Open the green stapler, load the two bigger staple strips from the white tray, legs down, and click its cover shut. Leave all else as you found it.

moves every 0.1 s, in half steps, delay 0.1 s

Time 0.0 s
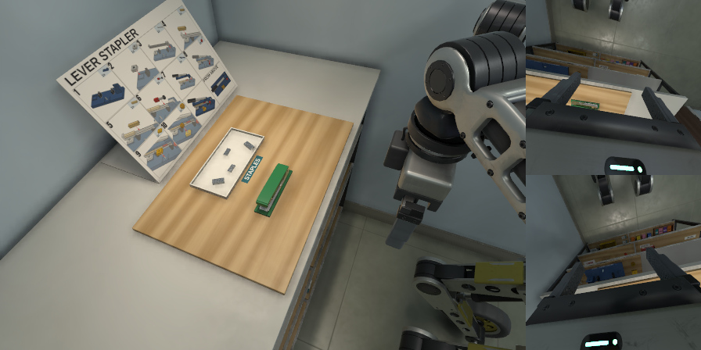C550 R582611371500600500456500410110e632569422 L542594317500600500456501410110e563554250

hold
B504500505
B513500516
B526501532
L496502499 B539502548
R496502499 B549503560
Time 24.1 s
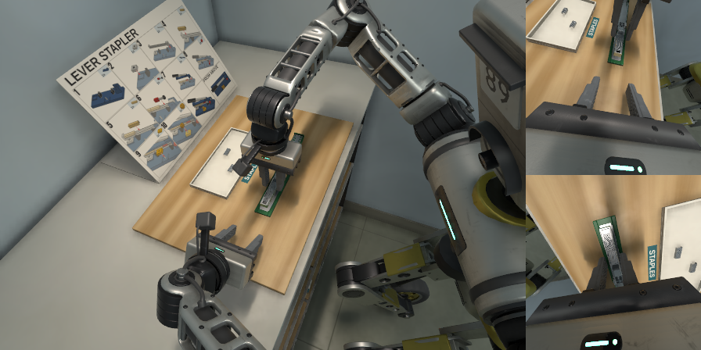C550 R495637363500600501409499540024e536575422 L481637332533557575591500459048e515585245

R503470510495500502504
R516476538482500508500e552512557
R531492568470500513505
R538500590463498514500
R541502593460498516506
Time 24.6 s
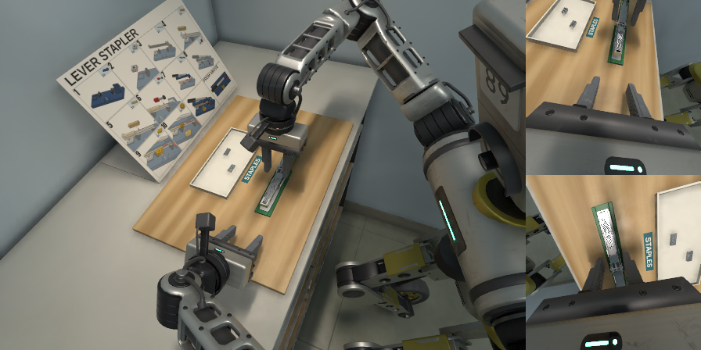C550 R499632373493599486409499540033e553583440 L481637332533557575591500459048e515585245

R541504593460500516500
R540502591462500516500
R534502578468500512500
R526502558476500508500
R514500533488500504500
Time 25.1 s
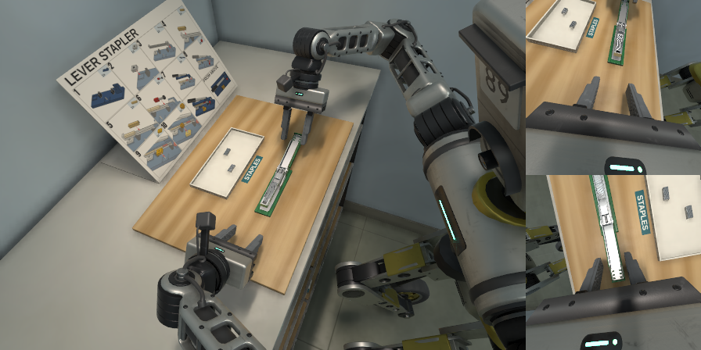C550 R509633396480587454408500540039e582610453 L481637333533557575591500459048e515585245

R504500512
R499500502500500500500
hold
hold
hold
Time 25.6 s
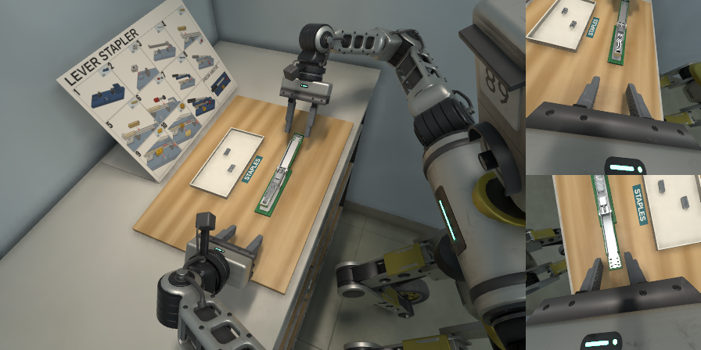C550 R510633398479585451408500540039e584612453 L481637332533557575591500459048e515585245

hold
R500508500 L507502517
R500516500 L516504538
R500524500 L526506558
R500526500 L530506566e494492536
R500524500 L531508568e494490540
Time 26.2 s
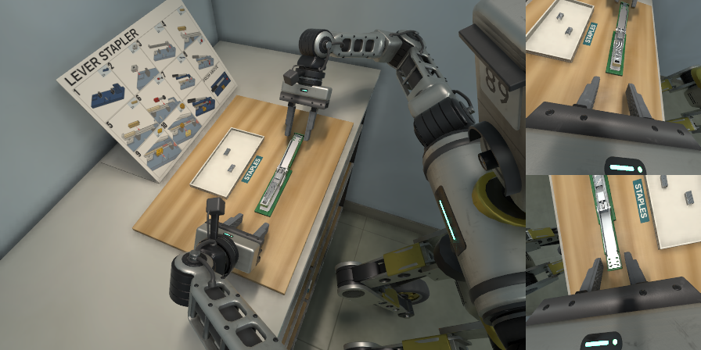C550 R510637398479585451408500540039e585613453 L486638343534557575591500459048e513584251

R500520500 L525508560
R500518500 L516514538500498500500
R500516500 L507522515
R500510500 L503516503
R500504500500502500486 L500508500500500500482
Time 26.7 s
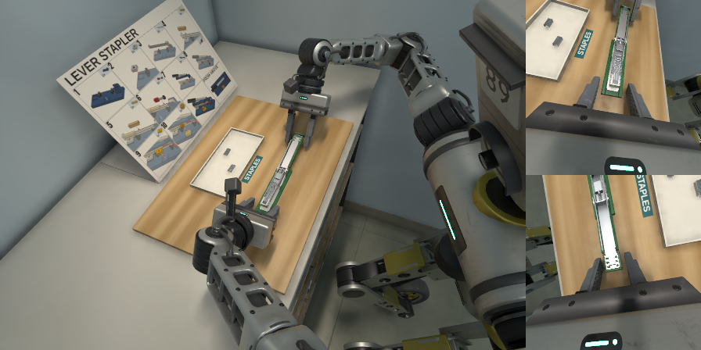C550 R510642398479585451408500540039e586614453 L490642352533557575592500460048e512585256

R500500500
R500498500 L498502499
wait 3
L500502500500500500490
hold
hold
R499480497512500496500
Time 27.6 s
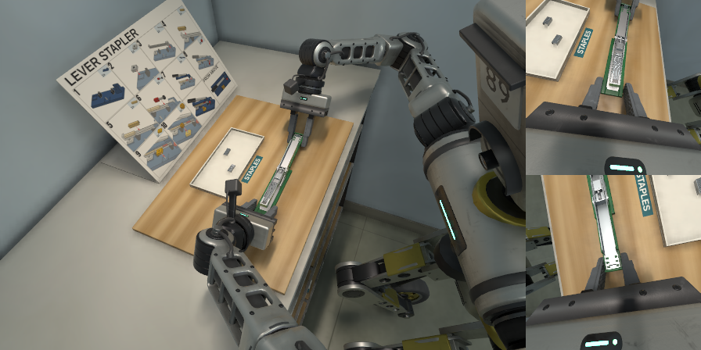C550 R511642398479585452409500540027e586614453 L490642352533557575592500460038e512585256

R497460497525500490500
R495446490533500486500
R493444485533500484500e429418485
R487438472526500488500
R482436460515500493500
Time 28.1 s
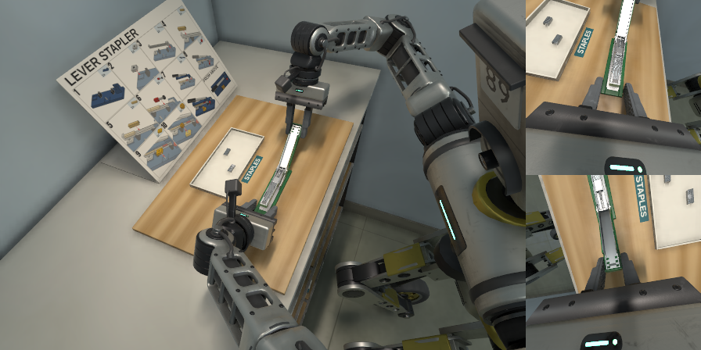C550 R509628395489596475408500540027e570597450 L490642352533557575592500460038e512585256

R477440445503500499500
R472448435490500503500
R469464427483500507500
R466480424480500508500
R466498422480500508500e471480481
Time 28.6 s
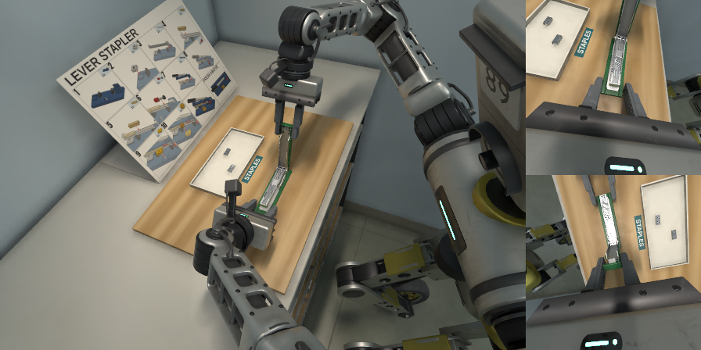C550 R502617378486594469408500540027e559586444 L490642352533557575592500460038e512585256

R466514424480500508500e473486482
R470532430480500508500
R472546437480500508500
R478554450480500508500
R484558462483500507500
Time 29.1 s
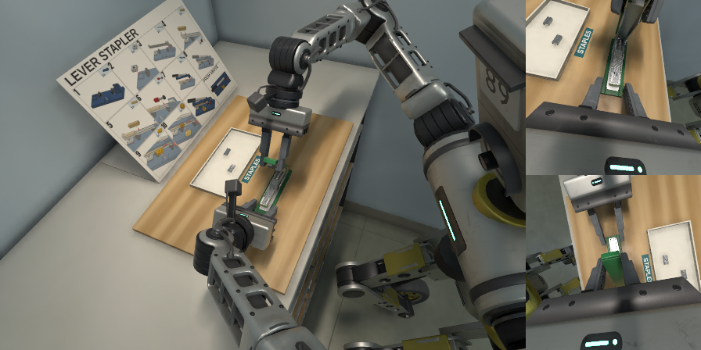C550 R494624360479586453408500540027e552586440 L490642352533557575592500460038e512586256

R489554477485500505500
R493550485488500504500
R496542492490502503500
R497536497493502502500
R499530502
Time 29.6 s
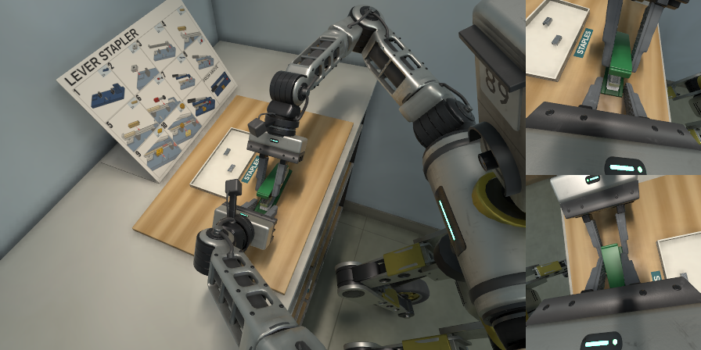C550 R491635355475579444408500540027e550591442 L490642352533557575592500460038e512586256

R501528504
R501516504500500500500
hold
hold
R501504504500500500523 L499502497497500501522
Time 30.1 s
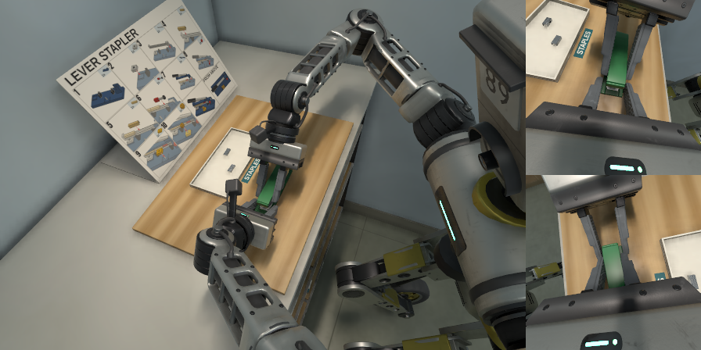C550 R491638355475578443408500540027e550593442 L490642352533557575592500460038e512586256

hold
R501500504 L499500497
R501494503 L501496498500500500500
R504482508e508488501 L494486487
R505466515 L488476474
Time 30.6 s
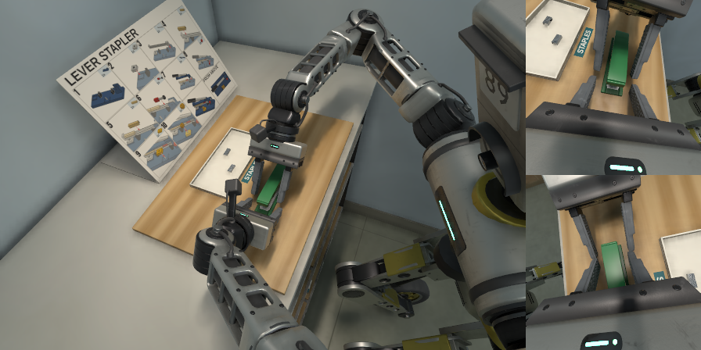C550 R492637356475578443408500540050e551592443 L490641351533557575592500460060e512585255

R510448520 L481466459
R510438525 L478460450
R511434527 L477454445
R511436527 L478456448e515482476
R509446522 L479462457
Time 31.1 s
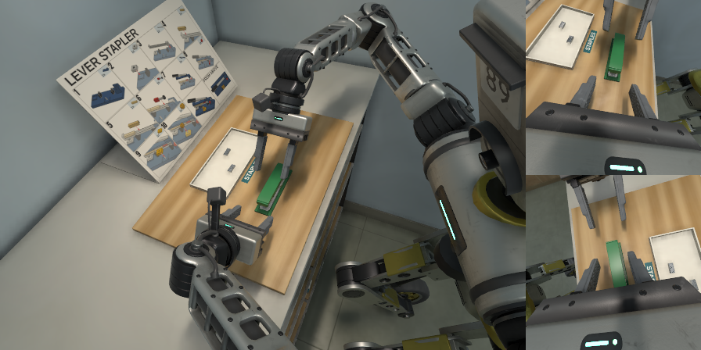C550 R495621362475578443408500540050e557591445 L484630338533557575592500460060e516581248

R507458517 L484472467
R504478508 L492486482
L498496495
R500500500
hold
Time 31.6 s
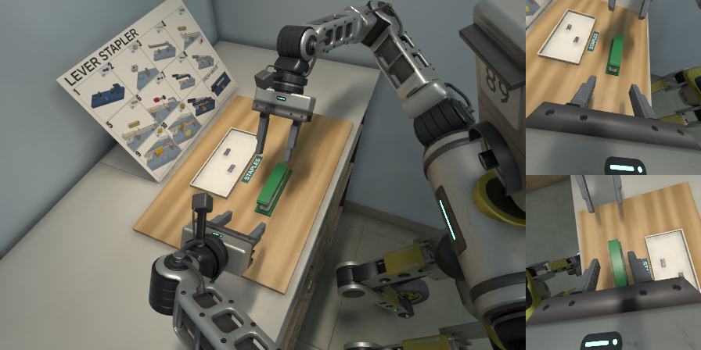C550 R495616364475579443408500540050e559590445 L482626334533557575592500460060e517580246

hold
hold
hold
hold
hold
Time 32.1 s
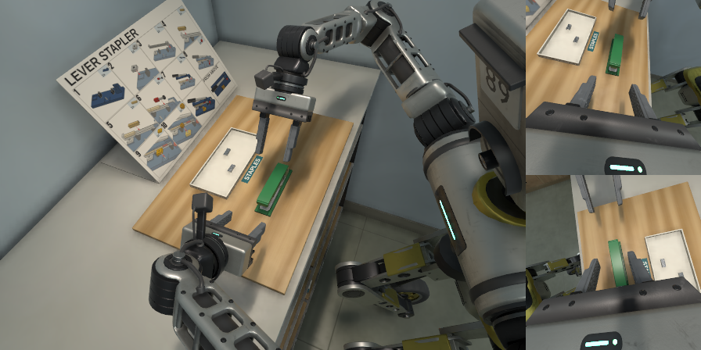C550 R496616364475579443408500540050e559590445 L482626334533557575592500460060e517580246

done
